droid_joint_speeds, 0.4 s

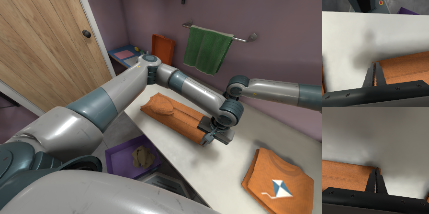R joints 91 37 -104 111 -94 77 92, 556 -170 26, 0 0 -100, -32 -95 0, 4. L joints 86 -1 -98 111 83 -84 94, 398 -123 25, 0 1 -100, 32 95 0, 6. Torso joints 628. Base. Head 18 50. Camera 129 22 568, 61 20 -77, 31 -95 0

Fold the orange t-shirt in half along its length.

[0.00, 0.04, 0.00, -0.14, 0.03, 0.00, -0.38, 0.97, 0.01, -0.14, 0.01, -0.28, 0.03, 0.02, 0.05, 0.96, 0.001, 0.000, 0.000, 0.000, 0.00, 0.00]
